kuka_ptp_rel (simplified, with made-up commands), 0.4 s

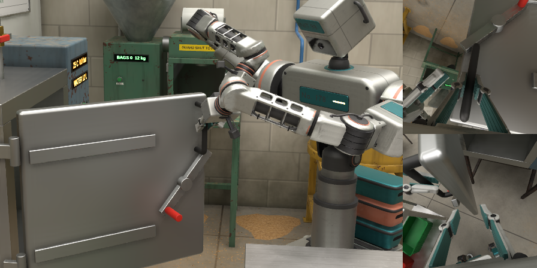R joints -35 142 73 135 -116 96 78, 471 -179 1096, 57 -7 -82, -20 -98 -5, 50. L joints 94 12 -70 67 -79 86 -79, 580 -118 1104, -25 -79 -56, 95 -30 0, 17. Torso joints 237. Camera 1819 1312 1592, -63 -73 -26, -76 65 2

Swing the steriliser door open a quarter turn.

L: PTP_REL {A1 -0.42, A2 9.23, A3 0.63, A4 0.91, A5 0.36, A6 2.64, A7 -2.93}
L: GRIP(0.3)
